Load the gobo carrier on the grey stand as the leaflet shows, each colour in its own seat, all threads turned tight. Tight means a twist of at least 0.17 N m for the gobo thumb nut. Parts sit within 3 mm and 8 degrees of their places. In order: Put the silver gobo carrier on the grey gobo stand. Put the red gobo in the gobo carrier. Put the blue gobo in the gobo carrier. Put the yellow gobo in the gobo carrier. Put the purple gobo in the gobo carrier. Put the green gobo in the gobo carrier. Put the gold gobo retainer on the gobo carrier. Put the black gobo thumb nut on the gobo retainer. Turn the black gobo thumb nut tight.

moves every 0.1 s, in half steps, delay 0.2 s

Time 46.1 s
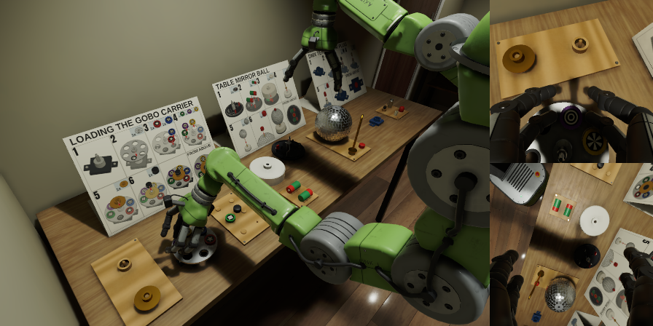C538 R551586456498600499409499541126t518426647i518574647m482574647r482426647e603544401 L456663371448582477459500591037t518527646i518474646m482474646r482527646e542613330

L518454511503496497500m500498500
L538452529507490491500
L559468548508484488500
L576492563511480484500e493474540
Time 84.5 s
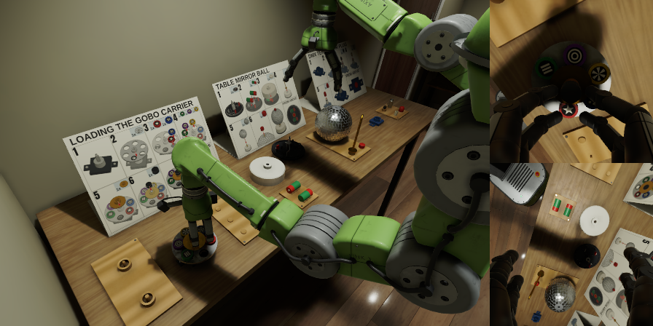C538 R551586456498600499409499541126t518426647i518574647m482574647r482426647e603544401 L473660376500600500463500593032t519524647i518476647m482480645r482520646e534608330

L485498508500382500500
L485498502500382500500m500499500
L484496498499384502500
L485496496499384502500
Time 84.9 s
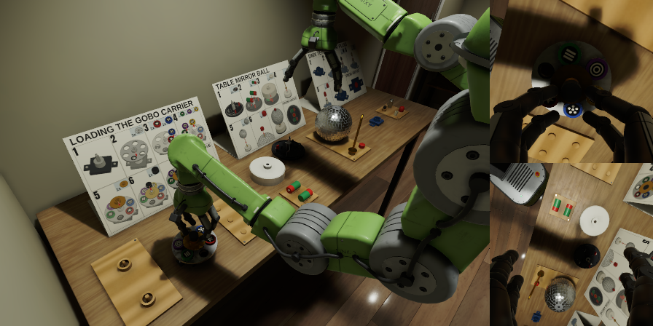C538 R551586456498600499409499541126t518426647i518574647m482574647r482426647e603544401 L470660379500600500404500529032t519524647i518476647m482477647r482523647e531610333

L486498492500382500500
L489498487500382500500
L490498485500384500500
L492496483502384501500
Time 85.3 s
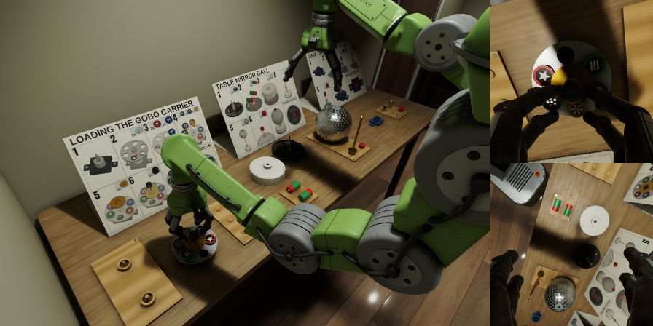C538 R551586456498600499409499541126t518426647i518574647m482574647r482426647e603544401 L466660379500600500417500444032t519524647i518476647m482476647r482524647e528612334

L499498481500384500500
L502498480500384500500
L505498481500382500500
L511498482500384500500
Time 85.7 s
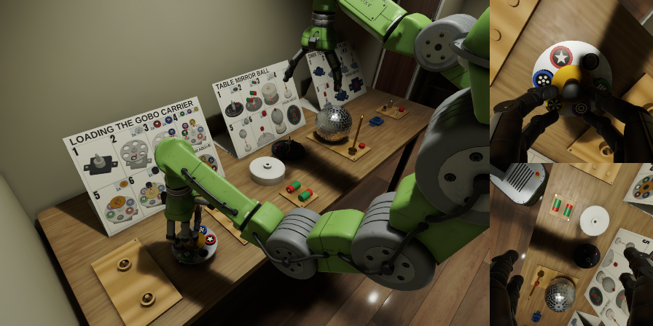C538 R551586456498600499409499541126t518426647i518574647m482574647r482426647e603544401 L464660375500600500491500400032t519524647i518476647m482476647r482524647e527614333

L513498483500384500500
L516498486500384500500
L518498488500384500500
L521498493500382500500e509504496
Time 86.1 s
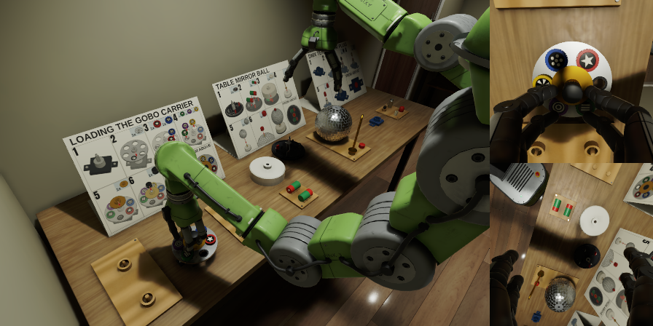C538 R551586456498600499409499541126t518426647i518574647m482574647r482426647e603544401 L466660371500600500572500431032t519524647i518476647m482476647r482524647e529617330

L519498497500392500500e511502499
L515496500500434500500
L509498498500476500500
L502498499
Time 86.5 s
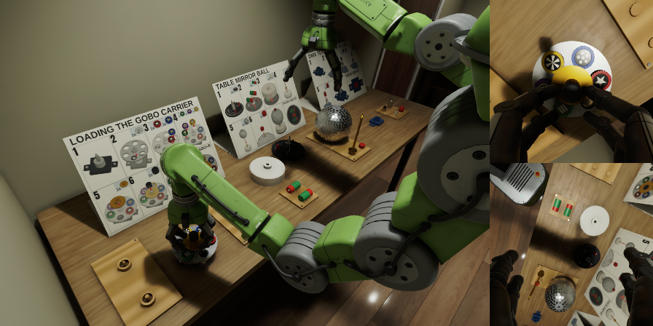C538 R551586456498600499409499541126t518426647i518574647m482574647r482426647e603544401 L469659370500600500600500510032t519524647i518476647m482476647r482524647e532619329

hold
Lt500496500i500504500m500503500r500497500
L502498499500502500500t500494500i500506500m500505500r500495500
L502498499500504500500t500494500r500495500
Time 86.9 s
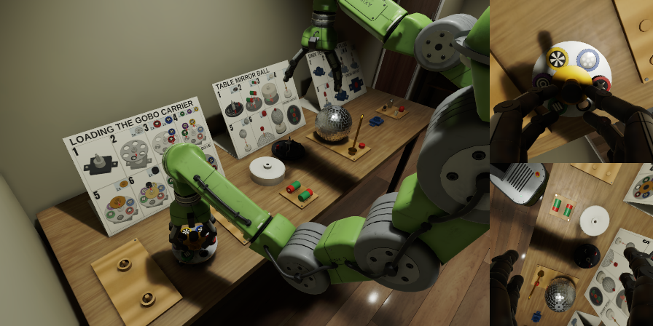C538 R551586456498600499409499541126t518426647i518574647m482574647r482426647e603544401 L470660370500600500598500520032t519524647i518476647m482476647r482524647e532619329

L502496499500506500500t500496500i500505500m500505500r500495500
L501496498500506500500t500496498i500506497m500505498r500495498
L501498498500506500500t500490496i500515494m500513495r500487495
L501498498500516500500t500485493i500521490m500518492r500482491
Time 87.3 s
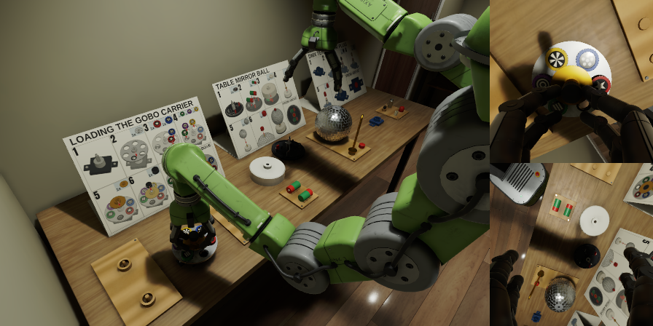C538 R551586456498600499409499541126t518426647i518574647m482574647r482426647e603544401 L470660370500600500598500518023t519519647i518480647m482481647r482519647e532619329

L494496498500554500500i500521491r500485493
L487496501500594500500r500492496
L484496504502614501500i500519492m500505498r500495498
L486496506502618501500t499487495i500518493m500504499r500496499
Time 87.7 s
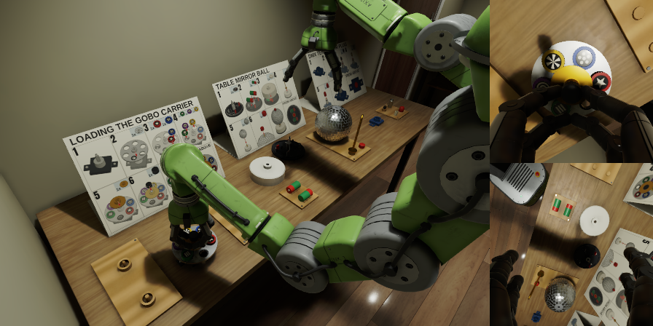C538 R551586456498600499409499541126t518426647i518574647m482574647r482426647e603544401 L469660370500600500600500497019t519517646i518482646m482494641r482506641e531618329

L489496511499616502500
L492496514499616502500
L495496517502618501500t500488496i500517494m500503499r500496499
L497496518502618501500t500489496i500516494m500502499r500497499
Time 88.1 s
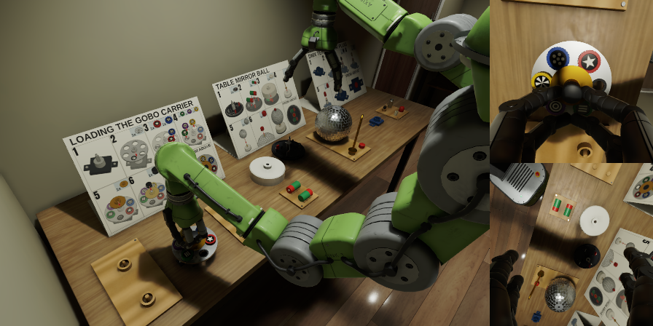C538 R551586456498600499409499541126t518426647i518574647m482574647r482426647e603544401 L465660372500600500562500422019t518518646i518482646m482494642r482506642e529616331

L501496517500618500500i500514495m500501499r500498499
L506496516500616500500t500490496i500512495m500500499r500499500
L510496515500616500500t500491497i500511496m500499500r500501500
L515496514502616501500
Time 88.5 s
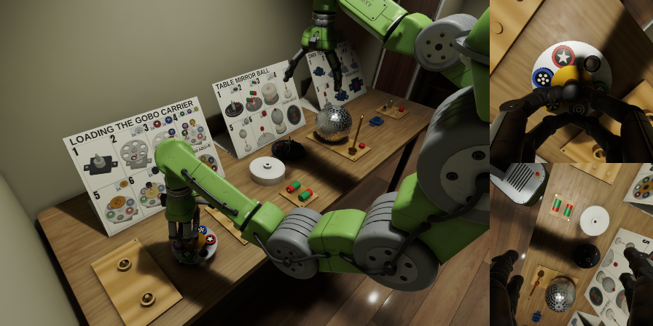C538 R551586456498600499409499541126t518426647i518574647m482574647r482426647e603544401 L465660376500600500478500402020t519518647i518483646m482493642r482506642e527613333

L518496511502618501500
L519496507500618500500t500490496i500512495m500501500
L520496503499616502500i500513495r500499500
L521496500502616501500
